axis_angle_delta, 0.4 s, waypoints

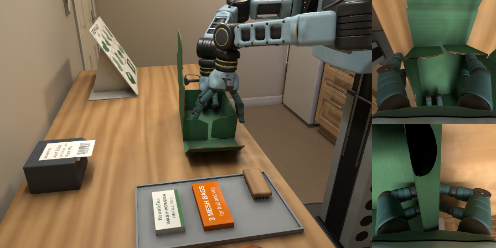R 503 -77 878, 1 2 -100, -10 -99 -2, 3, tips 19 -10 105, 19 9 105, -19 10 106, -19 -10 106. L 520 126 953, 12 0 -99, 99 -11 12, 112, tips 18 67 131, 19 -66 131, -19 -66 131, -19 66 131. Base. Camera 738 911 1322, -14 -89 -44, -99 16 -2

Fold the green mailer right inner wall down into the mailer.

right position: 0.1 0.3 -1.2; rotation: -0.86 0.43 0.28 1.0; gripper: 1.8; thumb: 0.0 -0.9 0.2; index: 0.0 0.9 0.2; middle: 0.0 0.9 0.2; ring: 0.0 -0.9 0.2
left position: -0.1 0.2 -0.9; rotation: -0.11 0.99 0.01 2.9; gripper: 10.1; thumb: -0.1 -1.8 0.6; index: 0.0 0.0 0.0; middle: 0.0 0.0 0.1; ring: 0.0 0.0 0.0
base: 0.0 0.0 0.0
